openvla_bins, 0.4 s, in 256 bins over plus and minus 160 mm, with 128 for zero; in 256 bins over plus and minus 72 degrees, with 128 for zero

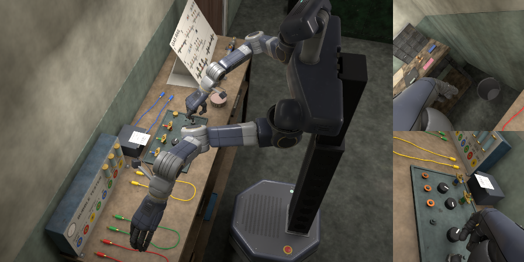R 1 -66 1792, 4 63 78, -86 41 -29, 13, tips 17 27 106, 17 67 108, 6 43 74, -10 40 66, -22 39 60. L -148 291 1171, 4 63 78, 59 -64 49, 96, tips 15 12 123, 21 -106 124, 4 -106 125, -13 -107 122, -28 -104 102. Base. Camera 1428, -3 -63 -78

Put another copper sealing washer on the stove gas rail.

102 195 90 128 122 120 34 128 128 128 128 128 128 128 128 128 128 128 128 128 128 128 128 129 128 128 128 128 255 128 128 128 128 128 128 128 128 128 128 128 128 128 128 128 128 128 128
